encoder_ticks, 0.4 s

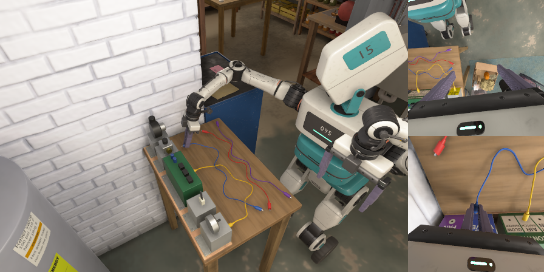R joints 117 65 -117 87 92 -76 37, 536 -457 65, 24 -7 -97, 30 95 0, 13. L joints 146 37 -107 84 132 -113 49, 390 215 344, 0 0 -100, 0 100 0, 128. Torso joints 299. Base. Camera 935 356 994, -38 -61 -70, -83 56 -5
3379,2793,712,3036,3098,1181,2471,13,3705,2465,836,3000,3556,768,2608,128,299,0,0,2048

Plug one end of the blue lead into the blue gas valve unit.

3334,2747,736,2958,3140,1212,2300,0,3706,2465,836,3001,3556,768,2608,128,299,0,0,2048
